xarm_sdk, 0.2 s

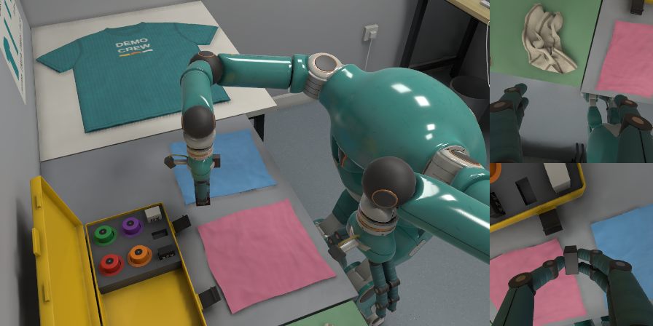R 535 -110 867, 3 -1 -100, -40 -92 0, 15, tips 0 -16 145, 12 15 146, -12 16 146. L 415 311 1012, 0 0 -100, 0 -100 0, 126, tips 0 75 145, 12 -74 147, -12 -74 147. Base. Camera 790 581 1689, -34 -63 -70, -88 48 0
right.set_servo_cartesian([535.3, -110.3, 866.7, -179.7, -2.0, -23.3])
right.set_gripper_position(100)
right.move_thumb(0.0, -16.2, 144.6)
right.move_index(11.5, 15.4, 146.0)
right.move_middle(-11.5, 16.0, 146.0)
left.set_servo_cartesian([415.2, 311.4, 1011.9, -180.0, 0.0, 0.0])
left.set_gripper_position(850)
left.move_thumb(0.0, 75.1, 145.4)
left.move_index(11.5, -74.0, 146.6)
left.move_middle(-11.5, -74.0, 146.6)
base.move(0.0, 0.0, 0.0)

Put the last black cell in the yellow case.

right.set_servo_cartesian([573.3, -101.4, 870.7, -179.8, -2.4, -17.3])
right.set_gripper_position(3)
right.move_thumb(0.0, -2.0, 138.6)
right.move_index(11.5, 5.1, 141.9)
right.move_middle(-11.5, 5.9, 141.9)
left.set_servo_cartesian([415.2, 311.5, 1011.9, -180.0, 0.0, 0.0])
